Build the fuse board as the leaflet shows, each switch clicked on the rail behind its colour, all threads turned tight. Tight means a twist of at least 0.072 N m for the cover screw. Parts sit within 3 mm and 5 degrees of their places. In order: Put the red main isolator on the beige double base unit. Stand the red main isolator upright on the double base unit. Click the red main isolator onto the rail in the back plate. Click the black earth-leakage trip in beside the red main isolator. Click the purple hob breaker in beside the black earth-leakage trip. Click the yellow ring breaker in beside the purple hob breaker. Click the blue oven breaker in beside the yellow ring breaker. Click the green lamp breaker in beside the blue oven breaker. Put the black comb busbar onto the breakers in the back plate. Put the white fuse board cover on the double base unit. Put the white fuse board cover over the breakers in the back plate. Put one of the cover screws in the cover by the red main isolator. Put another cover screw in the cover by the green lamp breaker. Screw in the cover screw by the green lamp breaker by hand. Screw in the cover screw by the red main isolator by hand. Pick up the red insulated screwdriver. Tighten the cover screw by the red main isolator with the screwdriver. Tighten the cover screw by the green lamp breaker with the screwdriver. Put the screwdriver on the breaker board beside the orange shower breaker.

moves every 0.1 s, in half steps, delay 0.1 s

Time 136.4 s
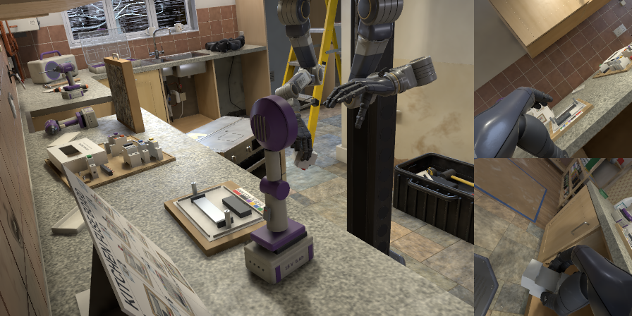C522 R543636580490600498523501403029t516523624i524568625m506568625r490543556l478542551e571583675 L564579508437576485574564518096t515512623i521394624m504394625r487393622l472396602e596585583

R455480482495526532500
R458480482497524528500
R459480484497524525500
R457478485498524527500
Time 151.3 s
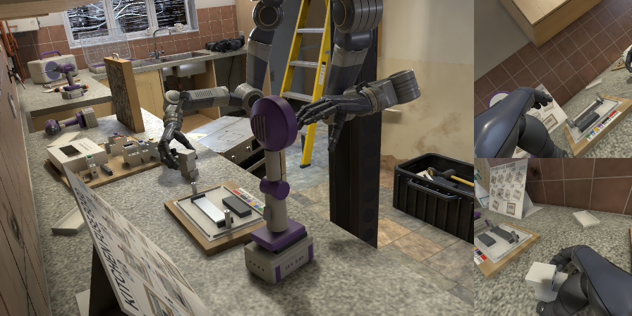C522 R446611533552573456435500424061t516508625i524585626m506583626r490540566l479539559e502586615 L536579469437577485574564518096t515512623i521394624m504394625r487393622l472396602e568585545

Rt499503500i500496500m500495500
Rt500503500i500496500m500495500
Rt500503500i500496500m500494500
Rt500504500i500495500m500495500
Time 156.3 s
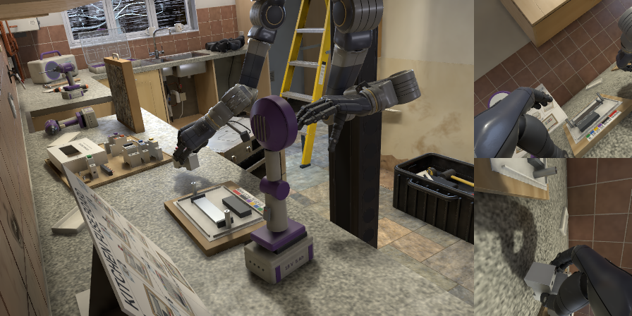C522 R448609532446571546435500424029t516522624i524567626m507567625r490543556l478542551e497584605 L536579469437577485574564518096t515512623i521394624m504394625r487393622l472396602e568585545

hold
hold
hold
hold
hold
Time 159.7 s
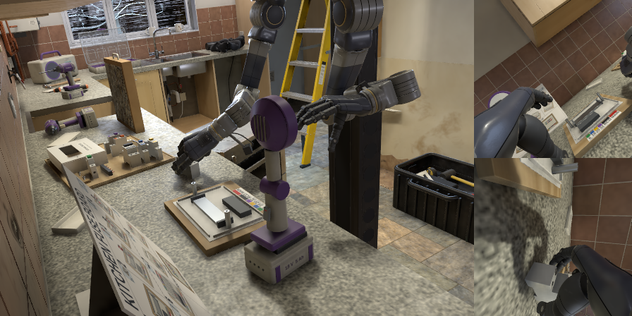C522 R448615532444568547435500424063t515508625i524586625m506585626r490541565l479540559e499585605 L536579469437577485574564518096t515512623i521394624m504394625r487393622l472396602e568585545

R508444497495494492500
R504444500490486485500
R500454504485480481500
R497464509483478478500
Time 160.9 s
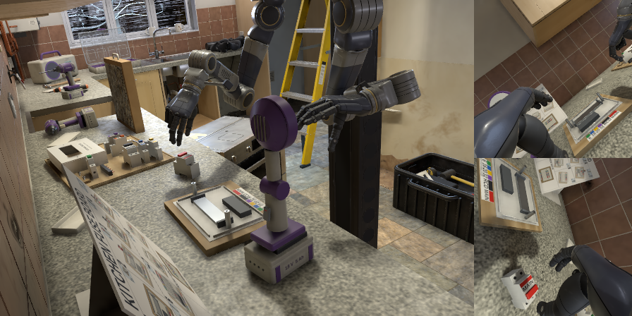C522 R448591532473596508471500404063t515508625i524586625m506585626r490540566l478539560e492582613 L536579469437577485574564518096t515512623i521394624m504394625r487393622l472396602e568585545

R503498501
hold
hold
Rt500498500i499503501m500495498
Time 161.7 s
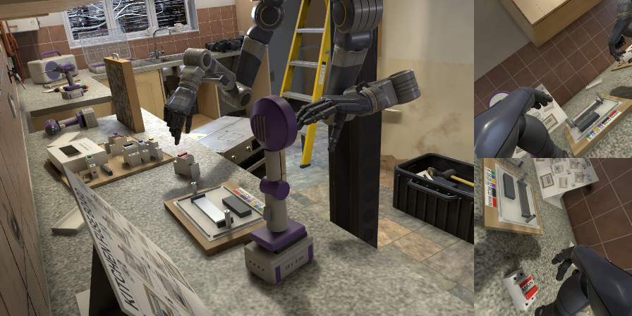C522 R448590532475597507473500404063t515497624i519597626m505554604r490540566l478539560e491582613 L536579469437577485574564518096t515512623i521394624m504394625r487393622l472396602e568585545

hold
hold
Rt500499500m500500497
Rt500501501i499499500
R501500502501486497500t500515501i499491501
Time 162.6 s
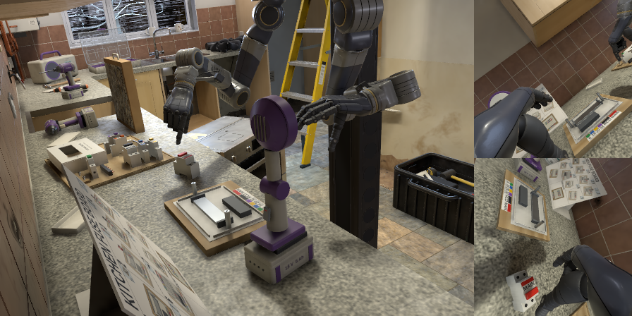C522 R447590532479598502494500400050t515503626i515591626m506543574r490540566l478539560e488580615 L536579469437576485574564518096t515512623i521394624m504394625r487393622l472396602e568585545

R498498504501452487500t500501498i500497500
R499498503502452489500t500505499i500496500
R498498504503452491500t500502500
R497498502505452490500t500503500e451458486
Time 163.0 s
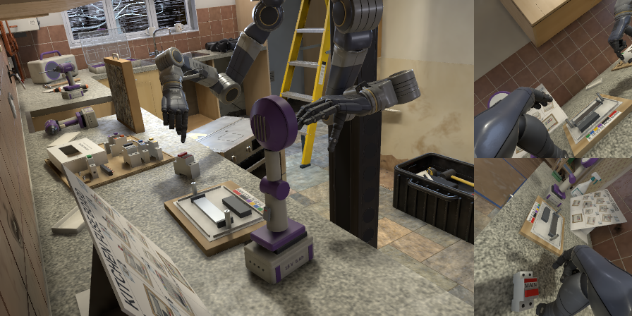C522 R447590533488599496531500405043t515506625i515586626m506543574r490540566l478539560e480574614 L536579469437577485574564518096t515512623i521394624m504394625r487393622l472396602e568585545

R498498501505450490500t500506500i500494500m500500499l501500499
R498500504506452491500t500502500i500499500m501500500
R499500503506452491500t500505500i500493500m500500499
R500498500506464494500t500498500i500503500m500500501
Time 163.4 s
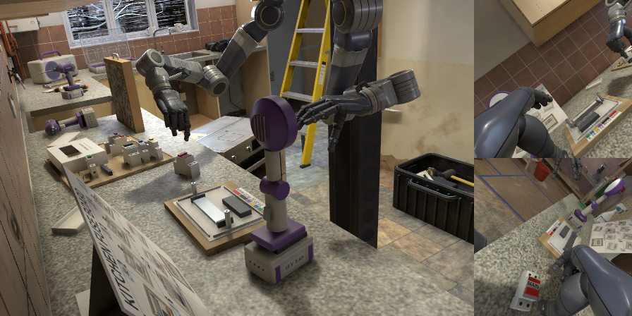C522 R446590533496600497561500420037t515511625i515582626m506544574r490540566l479539560e470565610 L536579469437577485574564518096t515512623i521394624m504394625r487393622l472396602e568585545

hold
R501498502502498499500
hold
hold
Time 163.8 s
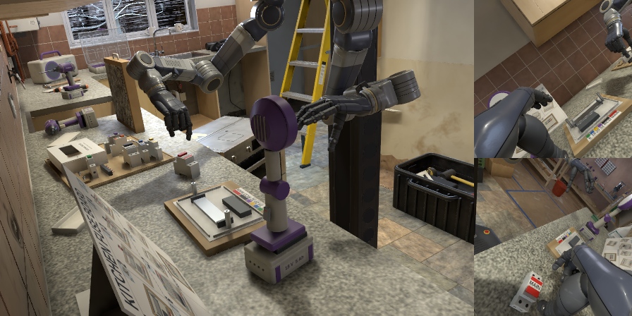C522 R446590533500600500576500435039t515510625i515584626m506543575r490540566l479539559e466561606 L536579469437577485574564518096t515512623i521394624m504394625r487393622l472396602e568585545

R504522502
R507558500
R507572500
R506566501
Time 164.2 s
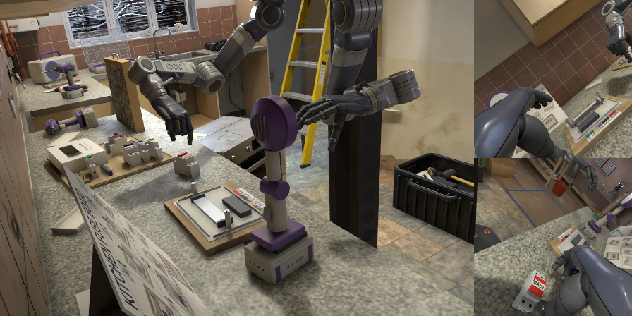C522 R446596534501600500575500434039t515510625i515584626m506543575r490540566l479539559e468563606 L536579469437577485574564518096t515512623i521394624m504394625r487393622l472396602e568585545

R503550501
R501536502
R501520502
hold
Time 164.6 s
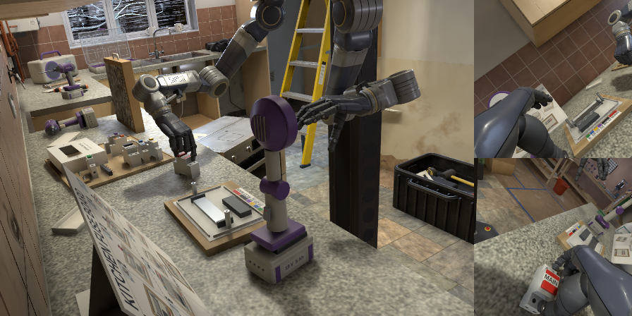C522 R447608534501600501575500434039t515510625i515584626m506543575r490540566l479539559e471566606 L536579469437577485574564518096t515512623i521394624m504394625r487393622l472396602e568585545

hold
Rt500504500i500496500
hold
Rt500504500
Rt500503500i500495500
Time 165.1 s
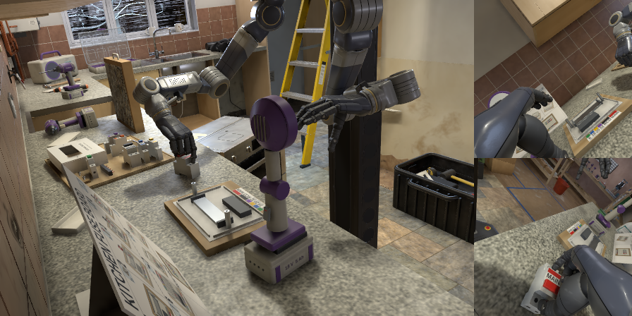C522 R447609534500600500575500434035t515512625i515582626m506543575r490540566l479539559e471567606 L536579469437577485574564518096t515512623i521394624m504394625r487393622l472396602e568585545

Rt500503500
Rt500503500i500495500
Rt500504500i500494500
Rt500504500i500494500
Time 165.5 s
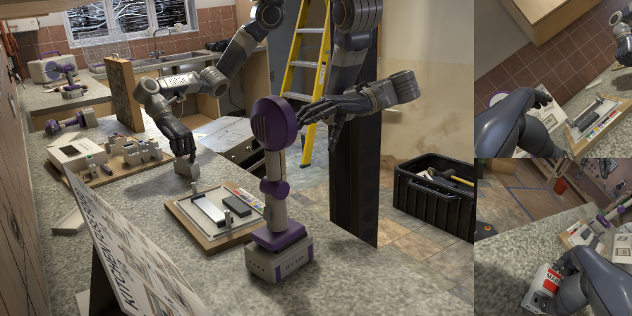C522 R447609534500600500575500434030t515515625i515577626m506543575r490540566l479539559e471567606 L536579469437577485574564518096t515512623i521394624m504394625r487393622l472396602e568585545

Rt500505500i500497500
Rt501507499i501492498m500500499
Rt501518496i502480495m500500497r500501498l500501498
Rt502529492i504470490r500500497l500500497
Rt502531490i504469489m500500497r500500497
Rt503532490i505468489m500500497r500500497l501500498
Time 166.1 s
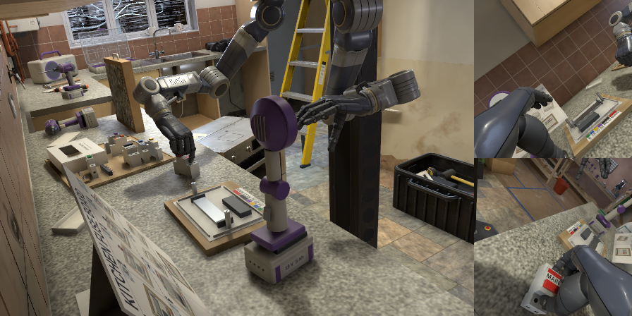C522 R447609534500600500575500434024t515519624i515573625m506544573r490540564l479539558e471567606 L536579469437577485574564518096t515512623i521394624m504394625r487393622l472396602e568585545

Rm500500497r500500497l501501498
Rm500500497r500500497l501501498
Rm500500497r500500497l500500498
R501492502
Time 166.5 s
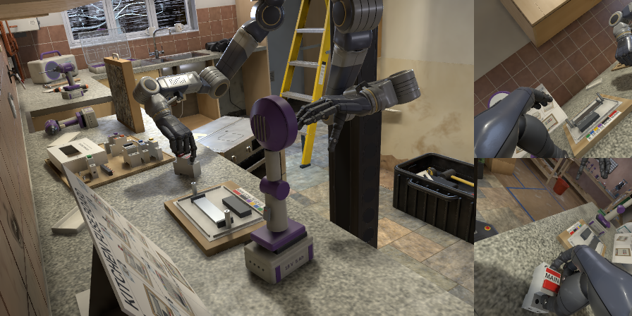C522 R447609534501600500575500434023t514520624i521572626m506544569r490540561l479540555e471567606 L536579469437577485574564518096t515512623i521394624m504394625r487393622l472396602e568585545

R501464502t506531491i498467488m500500497r500501498l500500498
R503434501e483482504
R503422501t508531491i502468489m500500497r499501498l500501498e478476502
R503420501
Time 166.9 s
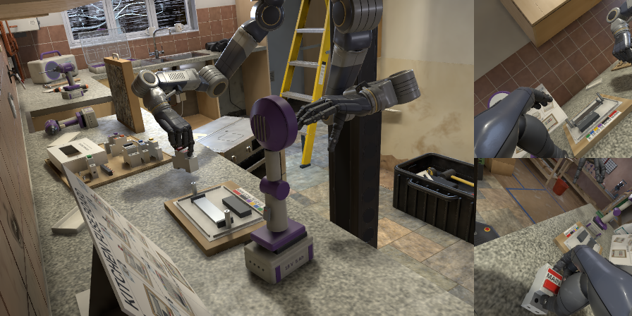C522 R447602534500600500575500434023t516519624i514572625m506544565r491541558l479540552e470565607 L536579469437577485574564518096t515512623i521394624m504394625r487393622l472396602e568585545

R502414499500502500500t503532490m500501498r499501499l500501499
R503414491500508500500
R511442469500528500500
R517472449500546500500t505532490i497468488r500502499l500501500
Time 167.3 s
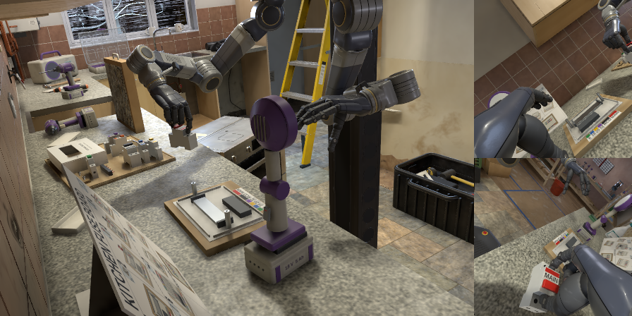C522 R447586533500600500574500433024t516519624i523572626m506544563r490541556l478541551e465560606 L536579469437577485574564518096t515512623i521394624m504394625r487393622l472396602e568585545

R519490440500554500500
R519496438500556500500t507532490i496467487
R520498439500554500500
R519498440498554501500t509532490e512510485
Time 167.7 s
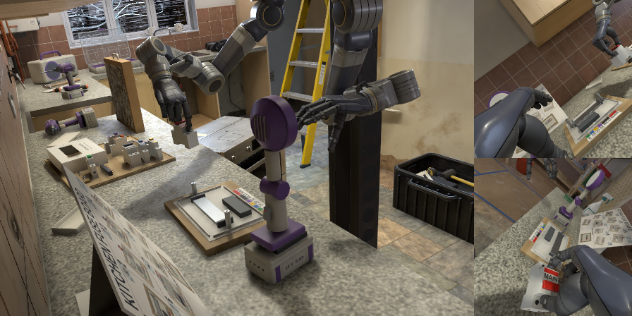C522 R450580522500600501547500412023t514520624i527571626m506545562r490543556l478542551e468563602 L536579469437577485574564518096t515512623i521394624m504394625r487393622l472396602e568585545

R519498440498556501500i499468488
R519500440498556501500
R519498440498554501500t501532490i502469489
R519498440500554500500
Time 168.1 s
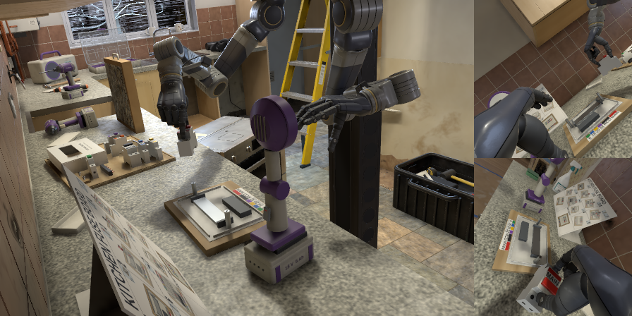C522 R454580506500600500501500400024t523519624i514571625m506545562r490543556l478542551e471564597 L536579469437577485574564518096t515512623i521394624m504394625r487393622l472396602e568585545

R518498439500556500500
R518498439498556501500t497532490i505470490
R519498440499556503500
R519498440501556502500t496532490
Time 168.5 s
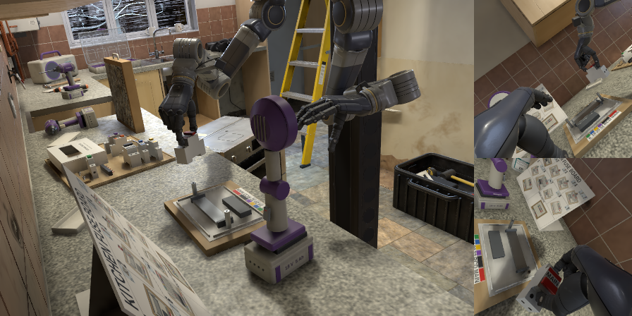C522 R457580494501600500465500406024t523519624i514571625m506545562r490543556l478542551e473563587 L536579469437577485574564518096t515512623i521394624m504394625r487393622l472396602e568585545

R519498440500554500500
R517498441500554500500
R517498441498556501500t498531490i505468489
R517496449498550501500
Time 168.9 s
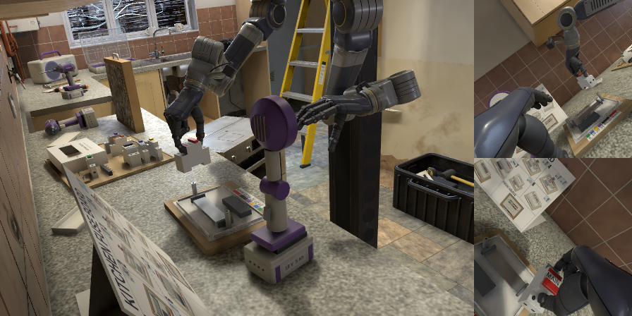C522 R461580478501600500426501432024t519520624i514572625m506545562r490543556l478542551e479557570 L536579469437577485574564518096t515512623i521394624m504394625r487393622l472396602e568585545

R510496472498530501500
R504496495
hold
hold
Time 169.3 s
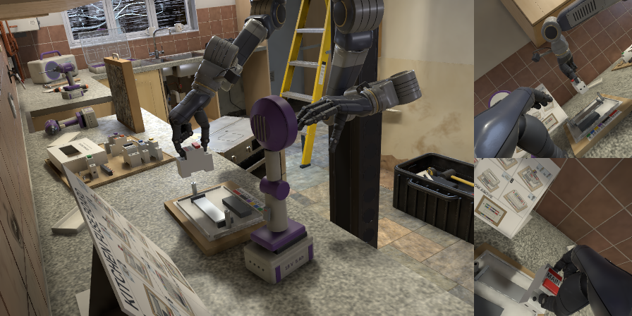C522 R463580471500600499412500452024t518519624i514572625m506545562r490543556l478542551e484551560 L537579469437576485574564518096t515512623i521394624m504394625r487393622l472396602e568585545

Rt499532491i506468489
hold
R504504502501494502500e493498504
R507512503503484501500
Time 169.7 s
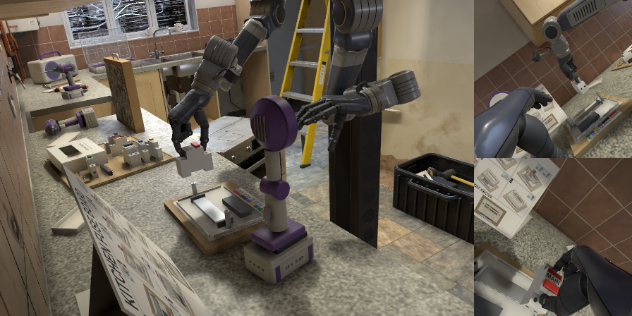C522 R463580471500600499412500452024t515519624i517572626m506545562r490543556l478542551e484551561 L536579469437577485574564518096t515512623i521394624m504394625r487393622l472396602e568585545

R506522506502484499500
R502534506t506532490
R500542504
R500548504
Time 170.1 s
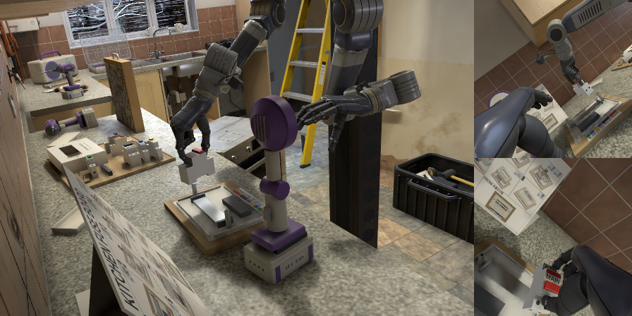C522 R464584471500600501417500444024t512519624i519572626m506545562r490543556l478542551e483553563 L536579469437576485574564518096t515512623i521394624m504394625r487393622l472396602e568585545

R502548506t507532490
R500544507
R499530506
R499512506
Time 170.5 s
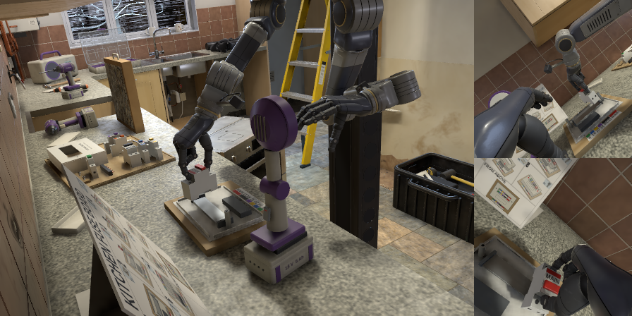C522 R464596472500600501417500444024t514519624i519572626m506545562r490543556l478542551e485558565 L536579469437577485574564518096t515512623i521394624m504394625r487393622l472396602e568585545

hold
Rt506532490
hold
hold
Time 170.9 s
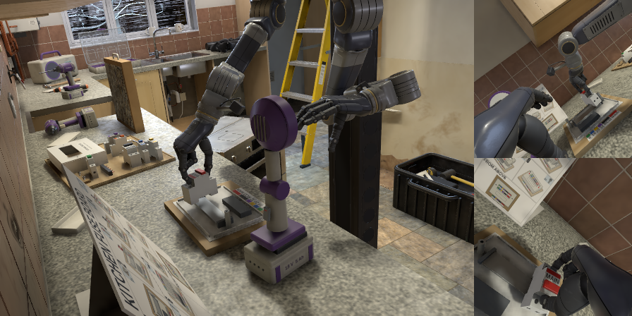C522 R463598472500600501417500444024t515519624i519572626m506545562r490543556l478542551e485558566 L536579469437577485574564518096t515512623i521394624m504394625r487393622l472396602e568585545

hold
hold
hold
R500496504501504502500
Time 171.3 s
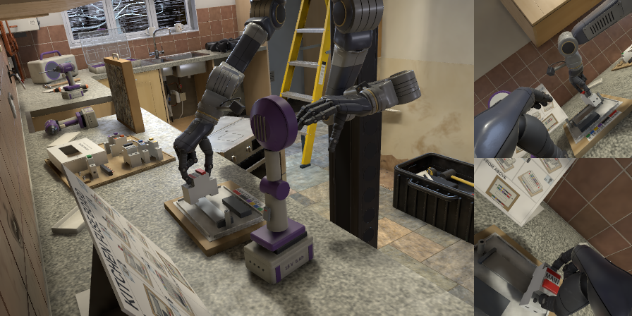C522 R464598472500600501417500444024t517519624i519572626m506545562r490543556l478542551e485558566 L536579469437577485574564518096t515512623i521394624m504394625r487393622l472396602e568585545

R500500504502514503500
R502504506500520504500
R502506506499514503500
R500510504
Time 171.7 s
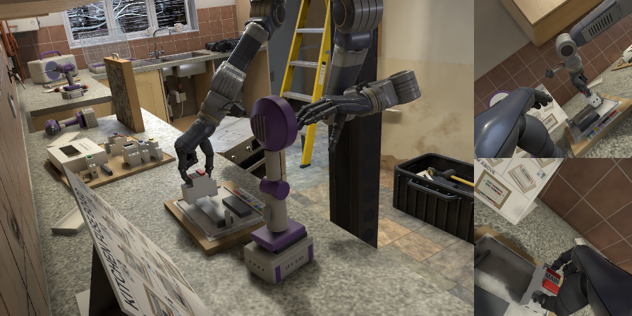C522 R463599473498600501412499453024t517519624i519572626m506545562r490543556l478542551e486558564 L536579469437577485574564518096t515512623i521394624m504394625r487393622l472396602e568585545

R499510506t505532490
R499508506500500500500
R499508506
R500508504
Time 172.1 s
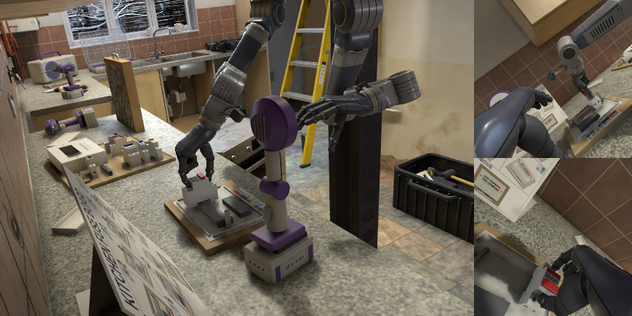C522 R463602473498600502411499454024t519519625i518572626m506545562r490543556l478542551e487558564 L536579469437577485574564518096t515512623i521394624m504394625r487393622l472396602e568585545

R500508504
R500512504
R502516503
R500514500
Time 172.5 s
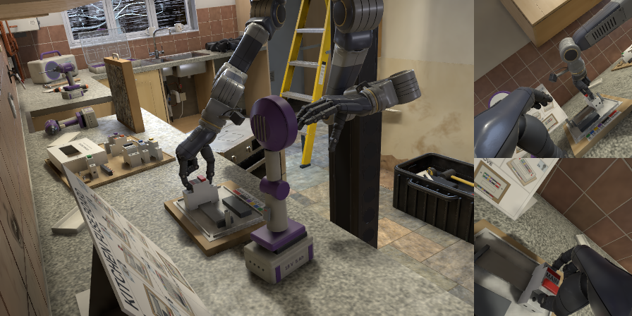C522 R463603474498600502411499454024t519519624i518572626m506545562r490543556l478542551e487559564 L537579469437576485574564518096t515512623i521394624m504394625r487393622l472396602e568585545

R499514503
R499518506
R499522506
R499524506
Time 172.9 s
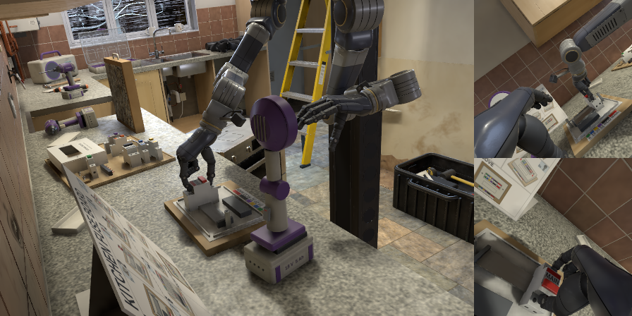C522 R463604473498600501411498454024t518519624i518571626m506545562r490543556l478542551e488559564 L537579469437576485574565518096t515512623i521394624m504394625r487393622l472396602e568585545

R499528506t500533490
R499500498500500500500
hold
hold
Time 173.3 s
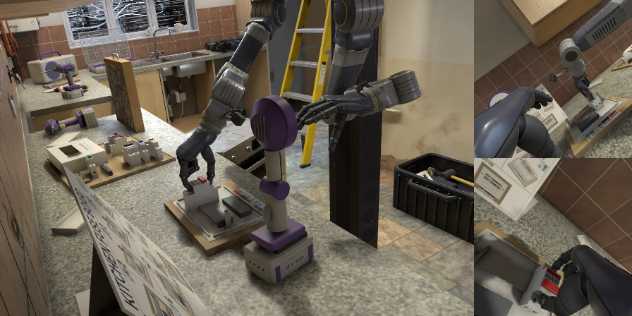C522 R463604473498600501411499454024t518518624i518571626m506545562r490543556l478542551e488559564 L537579470437576485574565518096t515512623i521394624m504394625r487393622l472396602e568585545

hold
R500502504
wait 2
R499500506
R498498508
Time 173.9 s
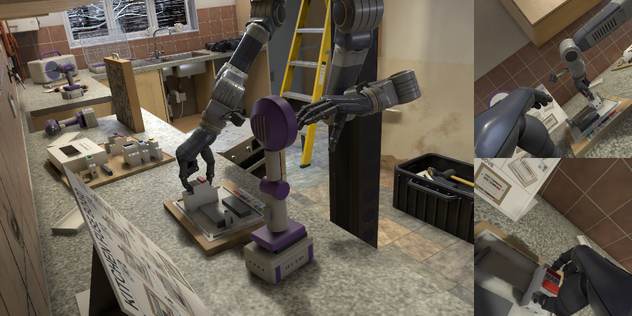C522 R463604473498600501411498454024t516518624i518571626m506545562r490543556l478542551e488559564 L537579469437576485574564518096t515512623i521394624m504394625r487393622l472396602e568585545

R498500508
R499506506
R500510504
R500514504
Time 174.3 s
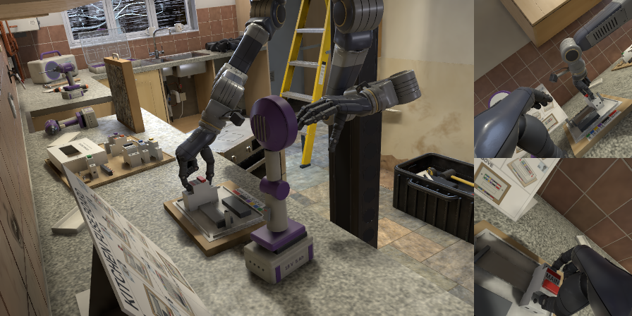C522 R463604473498600500411498453024t516518624i518571626m506545562r490543556l478542551e487560565 L537579469437576485574564518096t515512623i521394624m504394625r487393622l472396602e568585545

R498520504t503533490
R499524506502500499500
R497528507t502533490
R497530507
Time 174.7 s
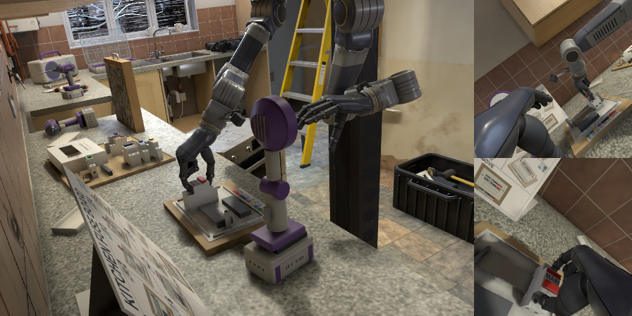C522 R463604473498600500412498453024t516518624i518571626m506545562r490543556l478542551e488559564 L537579469437576485574565518096t515512623i521394624m504394625r487393622l472396602e568585545

R498500501500500500500
hold
hold
hold
